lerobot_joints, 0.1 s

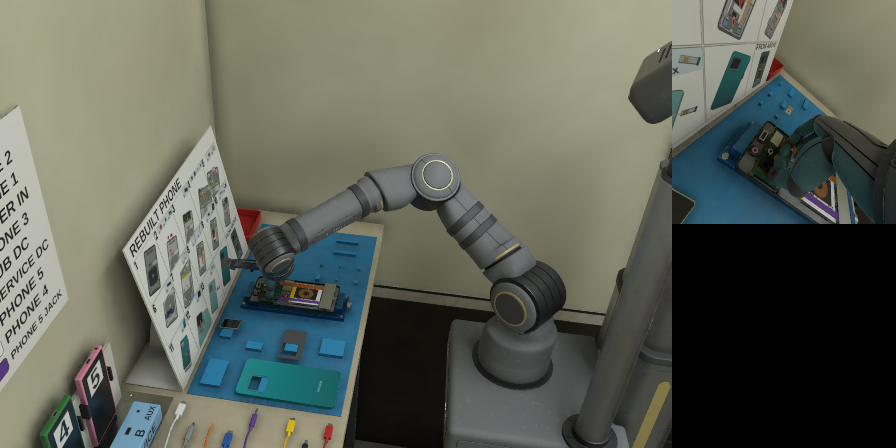R joints 38 54 69 89 99 -95 -42, 533 -49 29, 12 0 -99, -8 -100 -1, 0, tips 15 31 90, 16 46 92, 6 37 54. Torso joints 417. Base. Camera 265 979 928, 12 -81 -57, -99 -16 3
{"j1.pos": 38.3, "j2.pos": 53.5, "j3.pos": 68.7, "j4.pos": 88.9, "j5.pos": 98.5, "j6.pos": -95.2, "j7.pos": -42.1, "grip.pos": 0, "thumb_x.pos": 15.1, "thumb_y.pos": 30.7, "thumb_z.pos": 90.5, "index_x.pos": 15.9, "index_y.pos": 45.9, "index_z.pos": 91.9, "middle_x.pos": 5.6, "middle_y.pos": 36.9, "middle_z.pos": 54.4, "t1.pos": 416.8, "forward.pos": 0.0, "left.pos": 0.0, "turn_left.pos": 0.0}

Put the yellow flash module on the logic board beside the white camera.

{"j1.pos": 38.2, "j2.pos": 53.6, "j3.pos": 68.7, "j4.pos": 88.9, "j5.pos": 98.5, "j6.pos": -95.2, "j7.pos": -42.1, "grip.pos": 0, "thumb_x.pos": 15.1, "thumb_y.pos": 29.7, "thumb_z.pos": 90.5, "index_x.pos": 15.9, "index_y.pos": 46.9, "index_z.pos": 91.9, "middle_x.pos": 5.6, "middle_y.pos": 36.9, "middle_z.pos": 54.3, "t1.pos": 416.7, "forward.pos": 0.0, "left.pos": 0.0, "turn_left.pos": 0.0}
